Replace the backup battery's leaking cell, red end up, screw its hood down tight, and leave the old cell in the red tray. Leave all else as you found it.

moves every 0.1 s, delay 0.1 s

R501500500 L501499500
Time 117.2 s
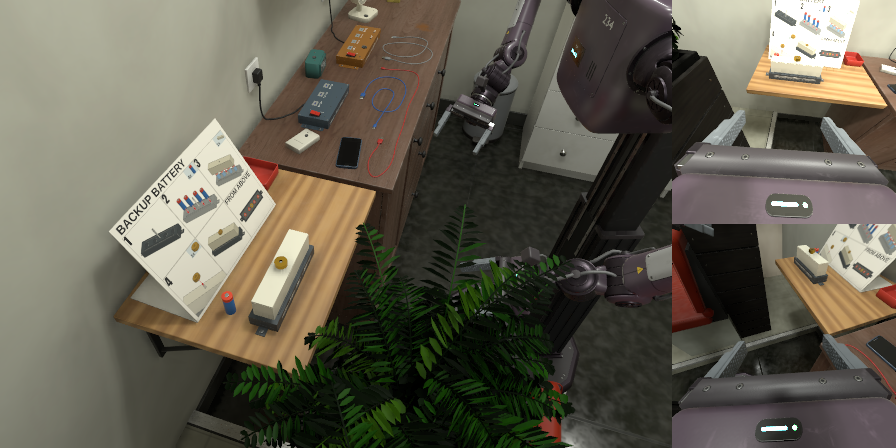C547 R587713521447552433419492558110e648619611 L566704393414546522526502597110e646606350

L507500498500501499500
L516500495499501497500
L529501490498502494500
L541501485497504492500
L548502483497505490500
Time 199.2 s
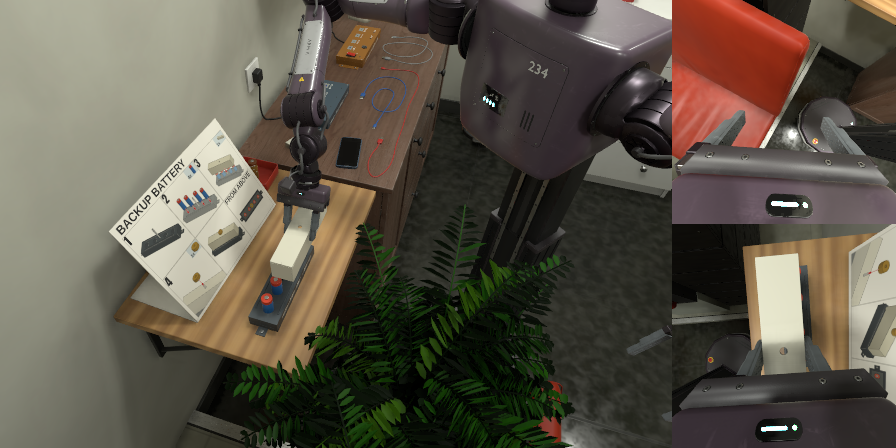C547 R482716439488593464405500531052e499616531 L642707345444583496489498599110e654581336

R475505478
R484514486
R493524495
R499531500
R501529502e498511488
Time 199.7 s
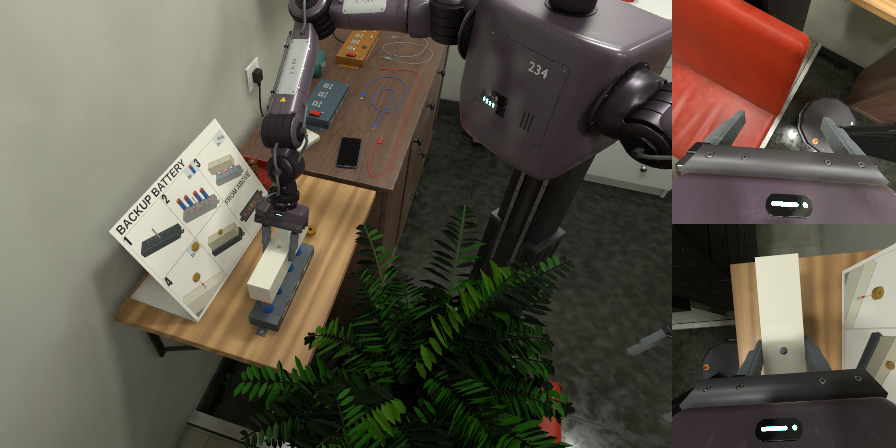C547 R472724429488593465405500531052e493620518 L642707345444583496489498599110e654581336

R501521502
R500514502
R501509502
R501504501
hold
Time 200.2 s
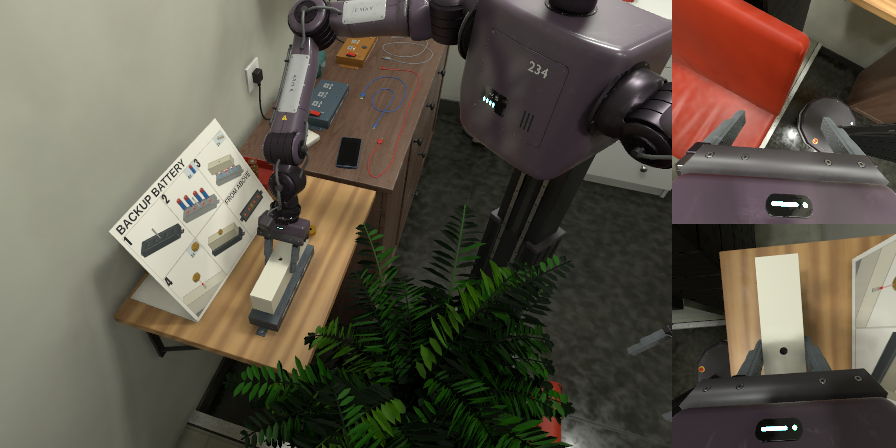C547 R472734430488593465405500531052e493624514 L642707345444583496489498599110e654581336

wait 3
R500500502
R500502502500501500500
R501506502500501501500
R501509501500500503500
R501510502501500503500
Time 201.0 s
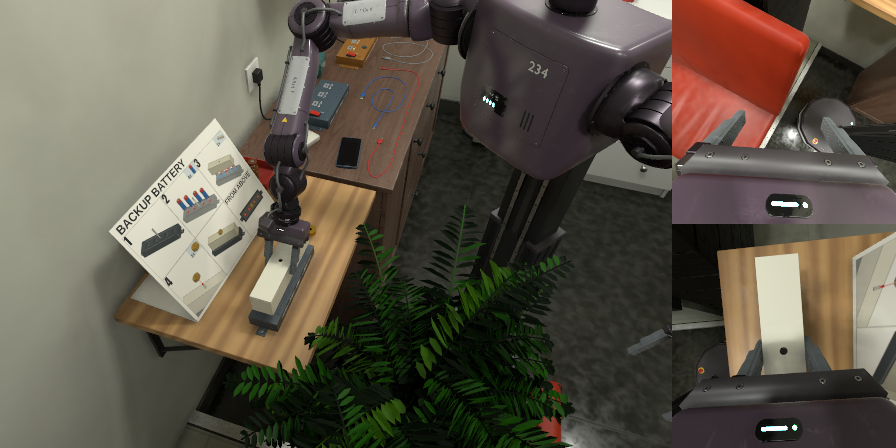C547 R472735430487593465405499532052e493625514 L642707345444583496489498599110e654581336

R501508502501500502500
R502504500500500499500
R502501500498500496500
R503500500
hold
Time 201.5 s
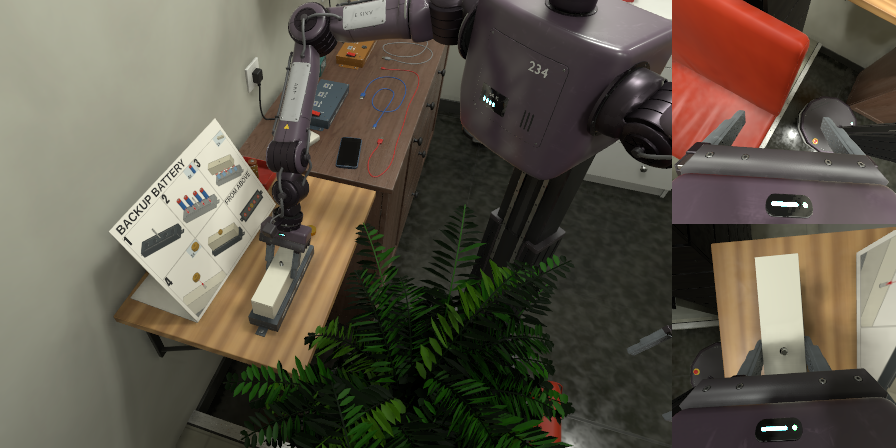C547 R472739430487593465405499531052e493627512 L642707345444583496489498599110e654581336

R502500501
R501501501500501501500
R501501501
R500501501500500499500
hold
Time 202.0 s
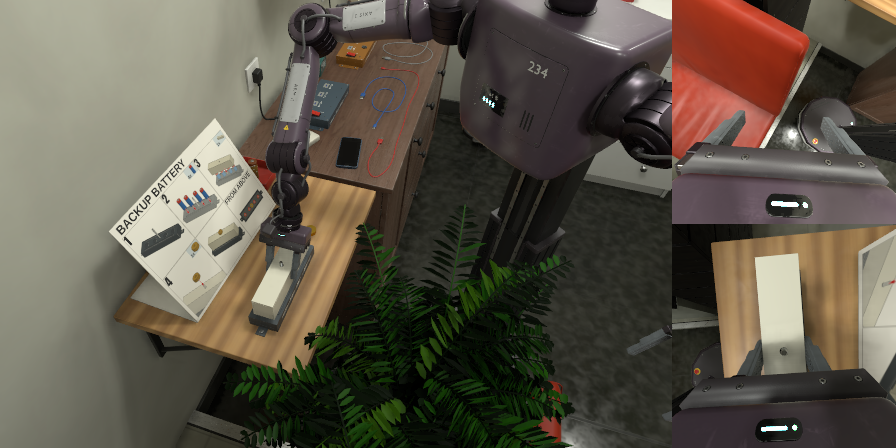C547 R472739430487593465405498532052e493627512 L642707345444583496489498599110e654581336

hold
hold
hold
R500500502500500500520
hold
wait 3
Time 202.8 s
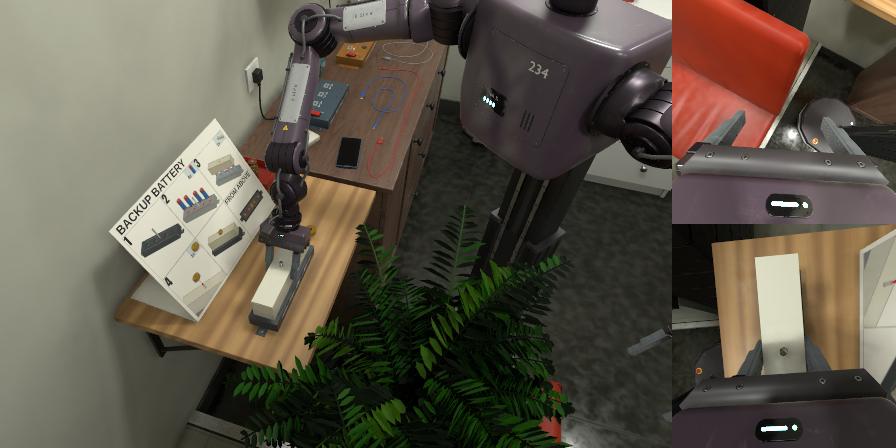C547 R472740430488593464405500531052e493627512 L642707345444583496489498599110e654581336

hold
R501499501
hold
hold
R500489501
R500478501
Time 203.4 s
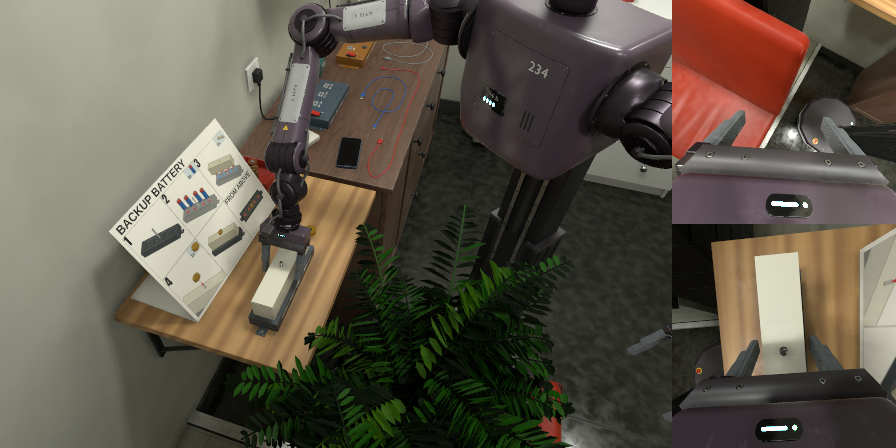C547 R472740430488593465405500532072e493627512 L642707345444583496489498599110e654581336

R500469501
R501466502500500499474
R503473507501500499500
R506484516503500499500
R511496530507500498500
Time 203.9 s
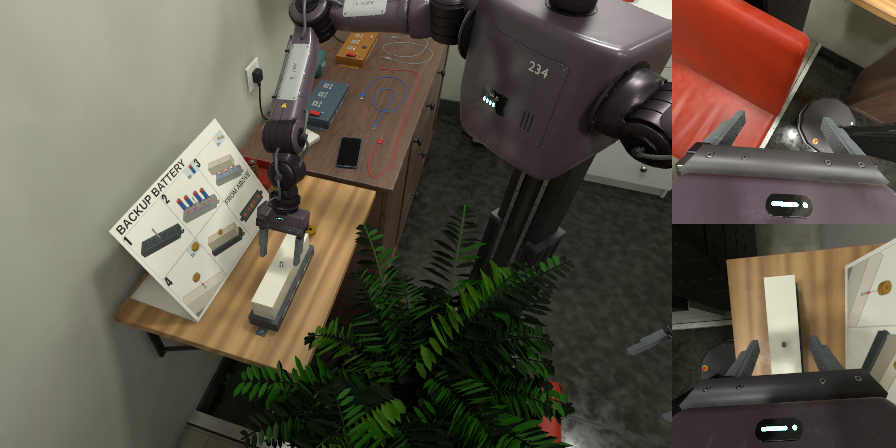C547 R472725431488593465405500531072e493621518 L642707345444583496489498599110e654581336

R515504543510500496500
R518511550511500496500e505494513
R518515552511500496500
R517519551511500496500
R518522550511500496500
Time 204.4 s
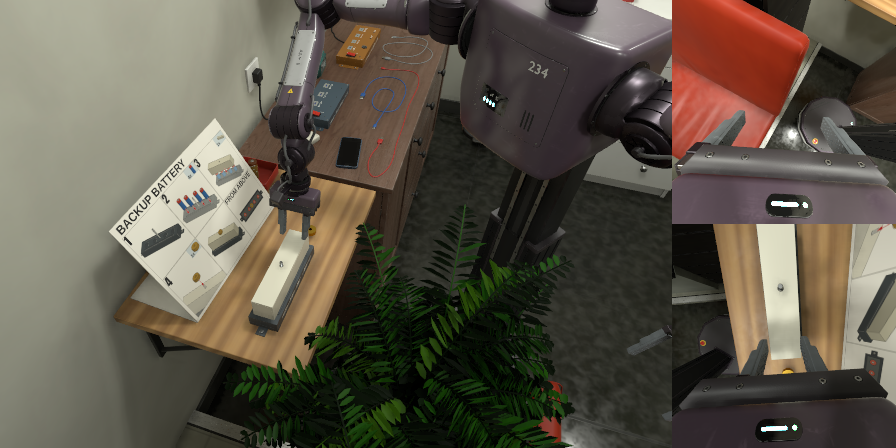C547 R480728453494598481405500532046e496617527 L642707345444583496489498599110e654581336

R516523545510499496500
R514524539509499497500
R509522526506500498500
R506519514504500499500
R503514506
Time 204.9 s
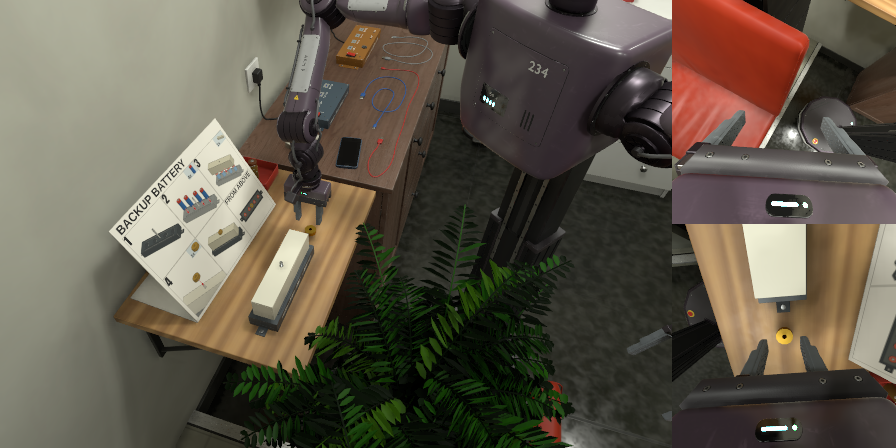C547 R487741475500600498405500531046e498620530 L642707345444583496489498599110e654581336

R501509502
R500504501
R501501500
hold
hold
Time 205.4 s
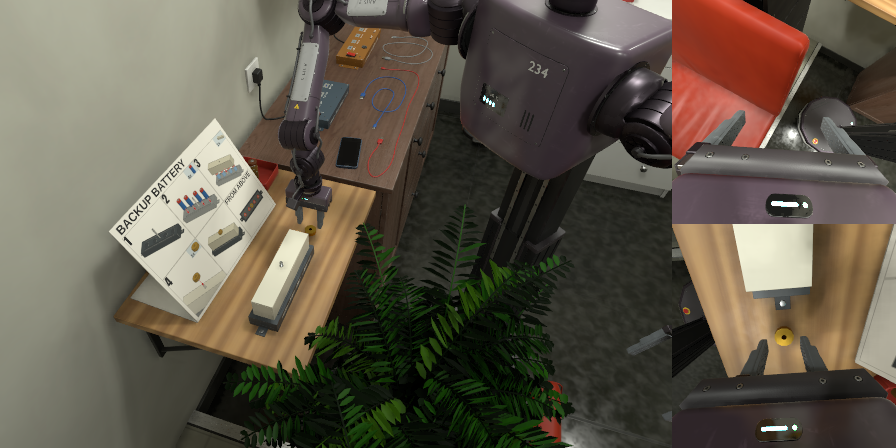C547 R488745476500600500405500531046e498622528 L642707345444583496489498599110e654581336

R501510501
R501519500
R500520500
R500514501
R501507502
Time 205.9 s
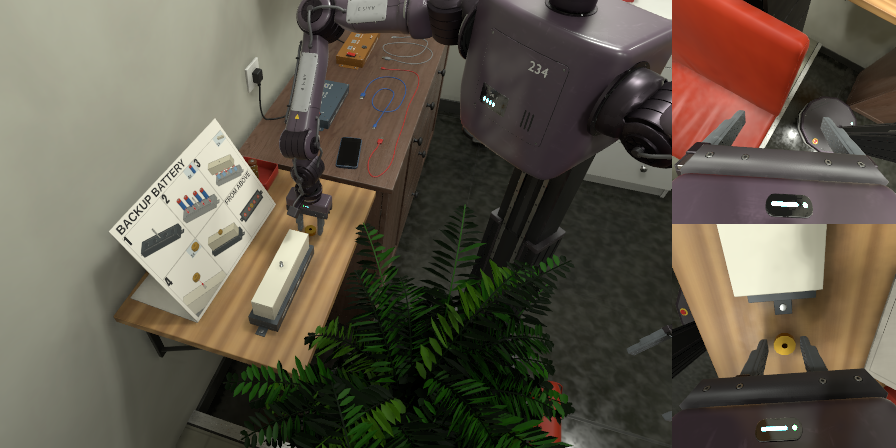C547 R488752476500600500405500531046e497626525 L642707345444583496489498599110e654581336

R501502501
hold
R500499501500500500460
R500499501500500500460
R500500500499500500460
hold
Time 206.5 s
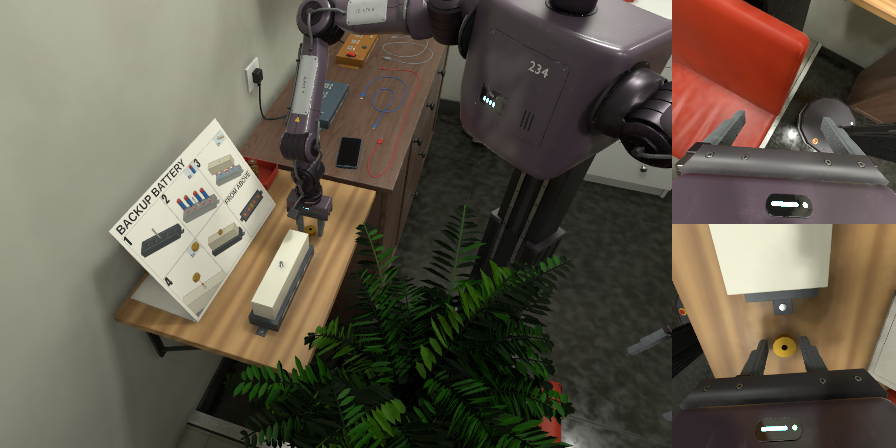C547 R488753476500600500405500531046e497627524 L642707345444583496489498599110e654581336

hold
hold
R501499501500500500460
hold
hold
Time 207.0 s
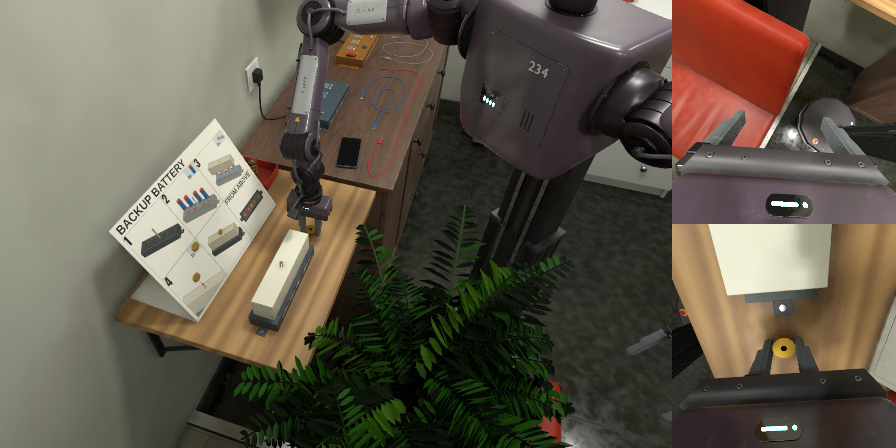C547 R488754476500600500405500531031e497627524 L642707345444583496489498599110e654581336

hold
R500489501
R500477499
R497465493e499482506
R495457486
R492456476501499500500
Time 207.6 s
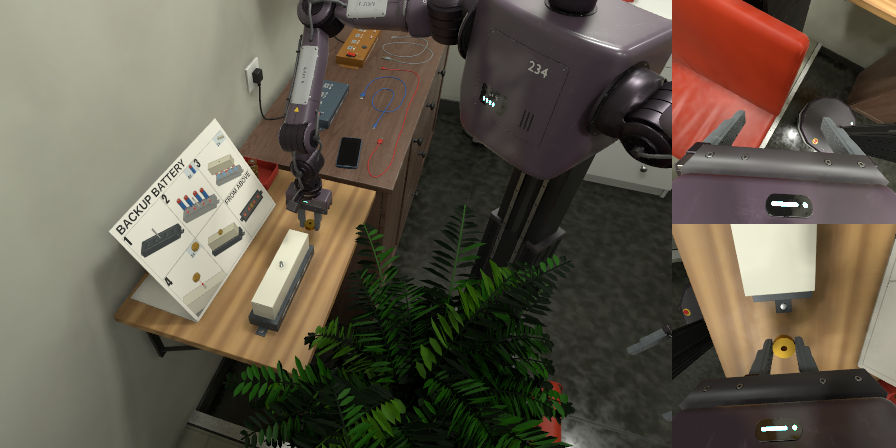C547 R487745474500600499405500531031e497622527 L642707345444583496489498599110e654581336

R489461467
R486468460500499500500
R484474456500499500500
R483480453500498500500
R483486452
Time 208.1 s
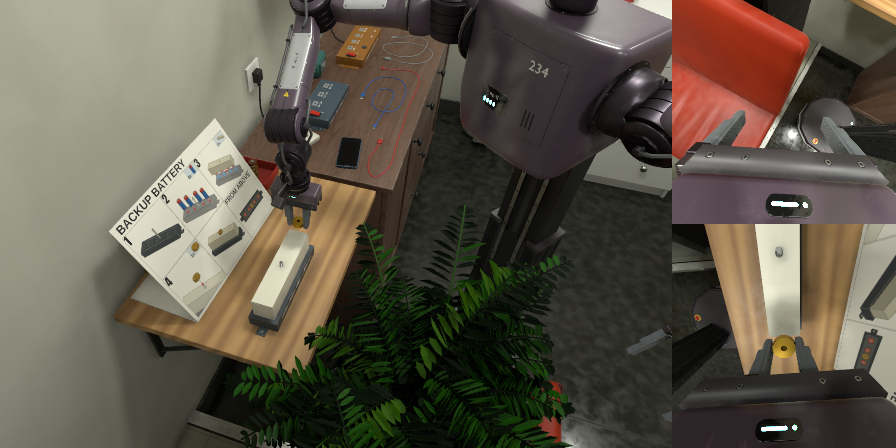C547 R481725456500600500404500529031e493617518 L642707345444583496489498599110e654581336

R484493454500499500500
R486500459500498500500
R491507472
R495511486
R498511496
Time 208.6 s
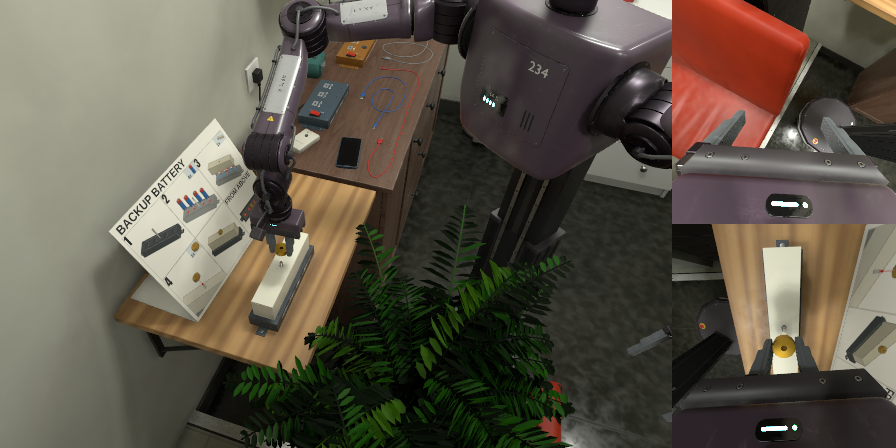C547 R473723432501600501403500526031e489618495 L642707345444583496489498599110e654581336

R500509501
R500505502
hold
hold
hold
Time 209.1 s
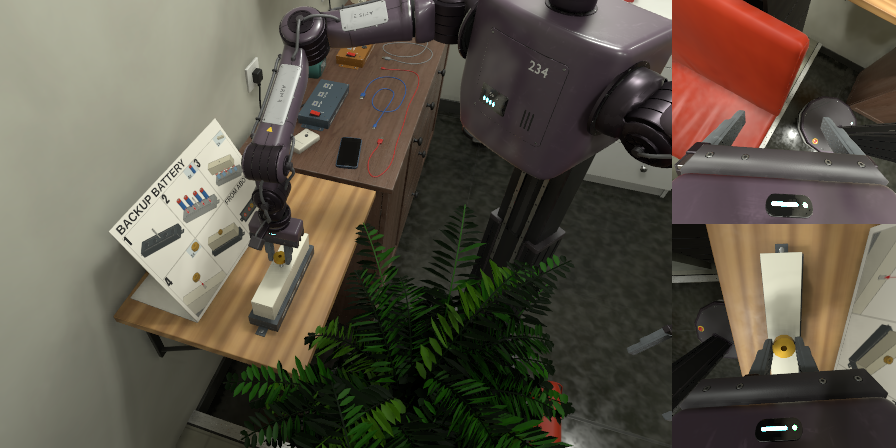C547 R472727431500600500404500526031e489621493 L642707345444583496489498599110e654581336

R501500502
R501502503
R500505503
R500507502
hold
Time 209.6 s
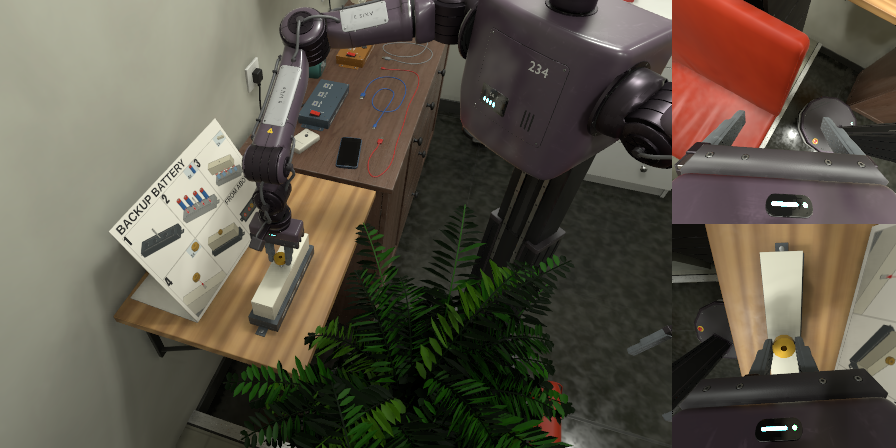C547 R472728431500600500404500526031e489621493 L642707345444583496489498599110e654581336

hold
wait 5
R501499502
hold
hold
R500502502
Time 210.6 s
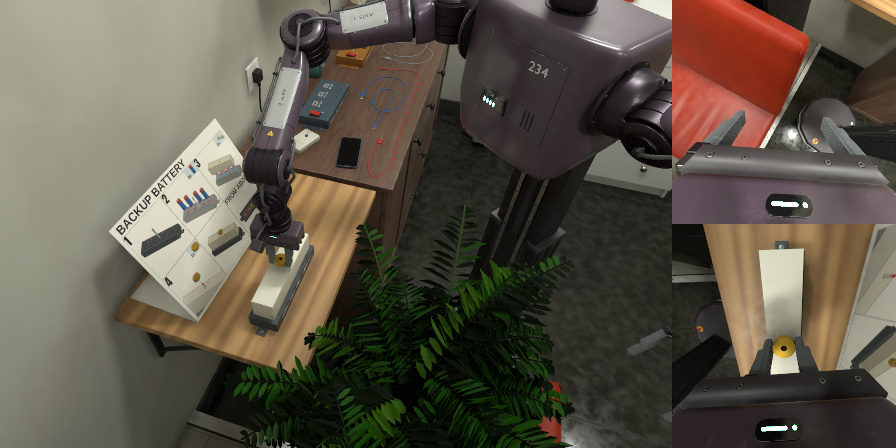C547 R472730431500600500404500526031e489622493 L642707345444583496489498599110e654581336

R500504502500503500500e500500496
R501503502500520500500
R500501502500538500500
R500500502500548500500
R500500502500553500500
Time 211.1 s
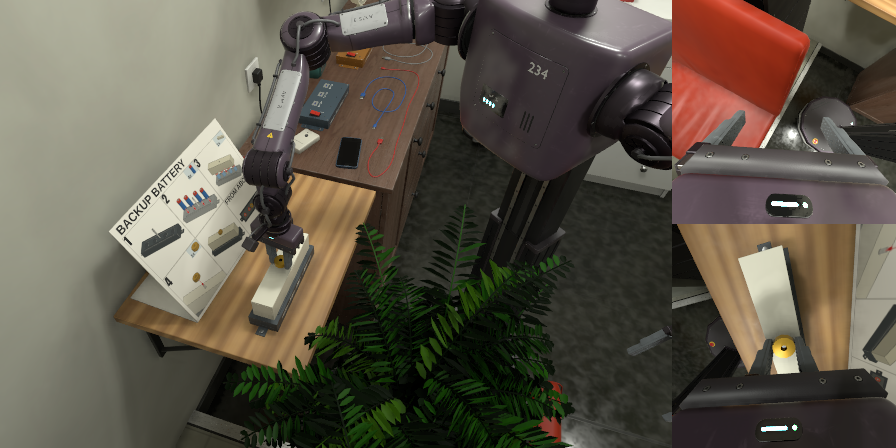C547 R472731431500600500415500553031e490624493 L642707345444583496489498599110e654581336

R500500502500555500500
R500500502500555500500
R500500502500555500500
R500500503500555500500e503508502
R501500503500555500500
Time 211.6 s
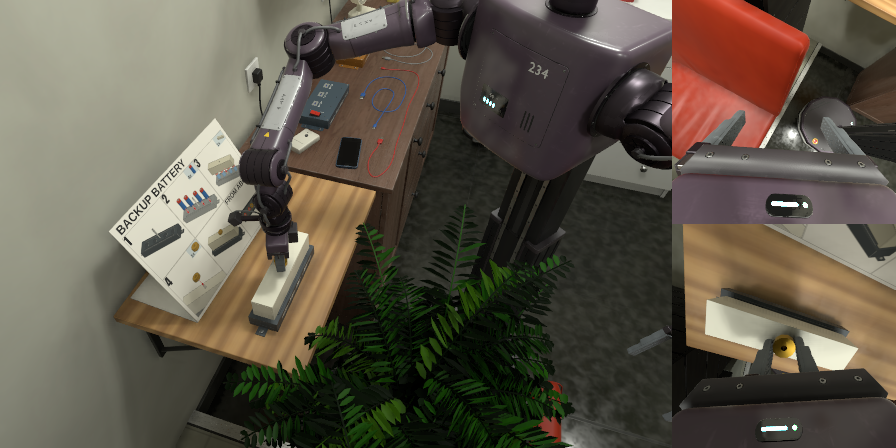C547 R472731431500600500502500600031e492630496 L642707345444583496489498599110e654581336

R501500503500555500500
R501500503500555499500
R501500503500555499500
R501500503500555500500
R501500503500555500500
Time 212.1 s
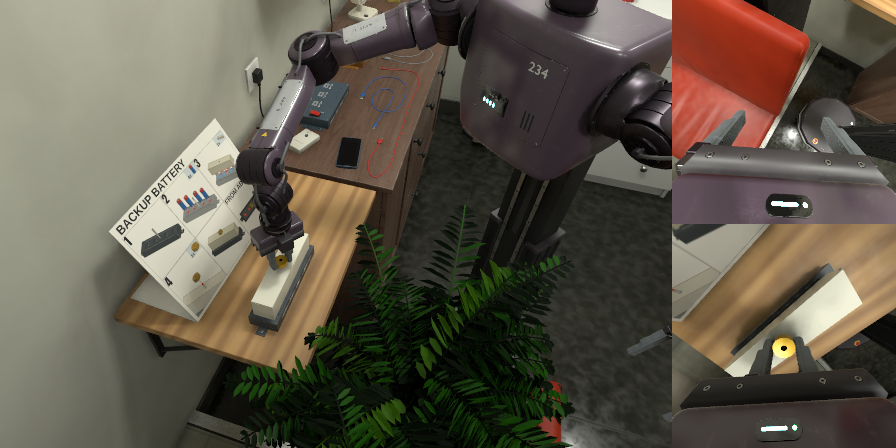C547 R472731431500600500587500549031e494636498 L642707345444583496489498599110e654581336

R501500503500555499500e503507498
R501500503500555499500
R501500503500555499500
R502500503500555499500
R502500502500555499500e501503497
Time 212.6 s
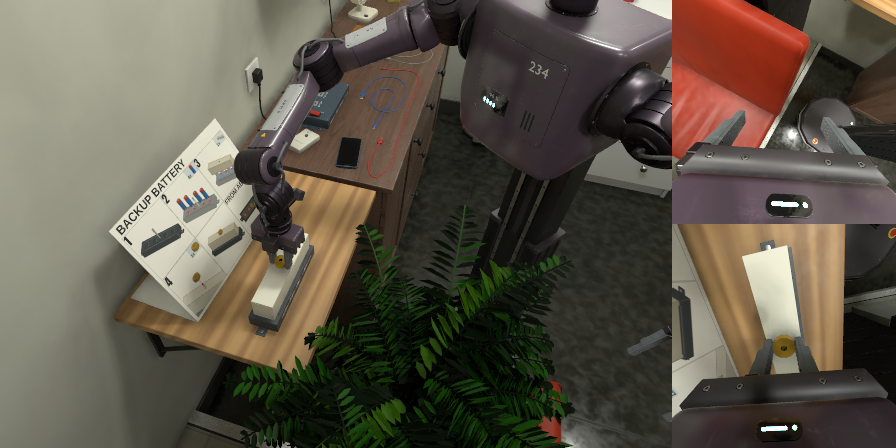C547 R472731431500600500586500449031e496641499 L642707345444583496489498599110e654581336

R502500502500554499500
R502500502500551499500
R501500502500545499500e503505499
R501500502500527499500
R501500502500509500500
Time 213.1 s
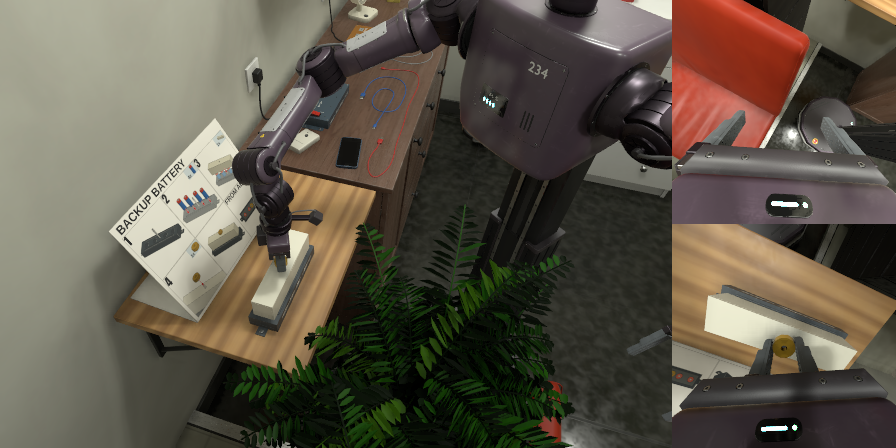C547 R472731431500600500506500400031e497643498 L642707345444583496489498599110e654581336

hold
hold
R501500502500500500510
hold
hold
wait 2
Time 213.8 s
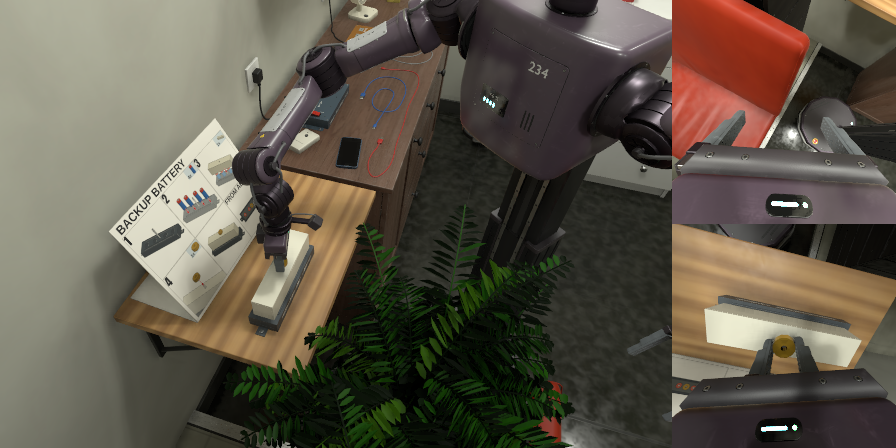C547 R472731431500600500497500400031e497644498 L642707345444583496489498599110e654581336

hold
R501499501499497500500
R501499501499486500500
R501500501500473500500
R500499501500460500500
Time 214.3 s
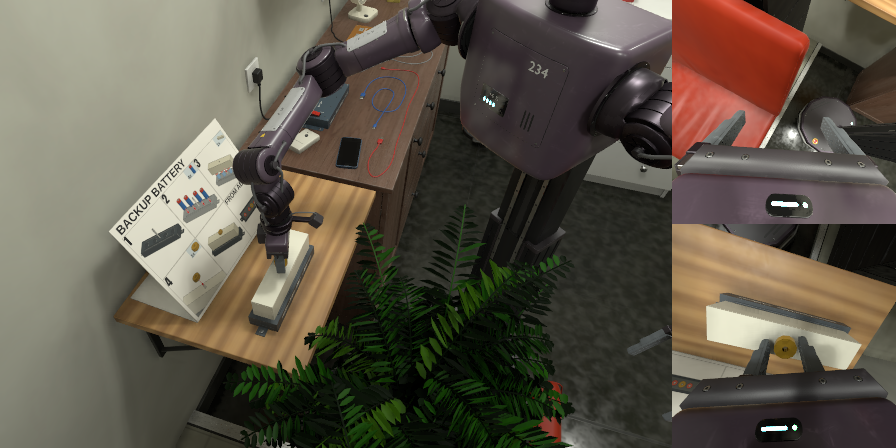C547 R473731432500600500507500400041e497643499 L642707345444583496489498599110e654581336

R500499501500450500500
R500499501500446500500
R500499501500445500500e495489497
R500499501499445500500
R500499502499445500500
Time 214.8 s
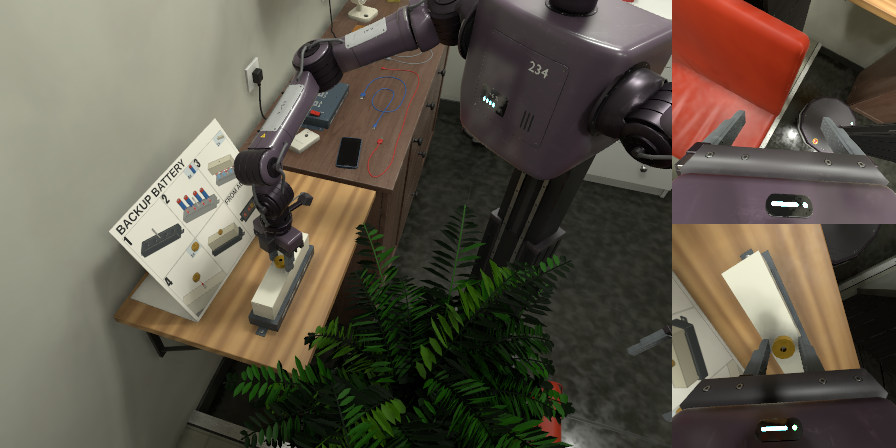C547 R473731431500600500583500444041e495639498 L642707345444583496489498599110e654581336

R500499502500445501500
R500499501500445501500
R501499501500445500500e495488494
R501500501500445500500
R500499501500445500500
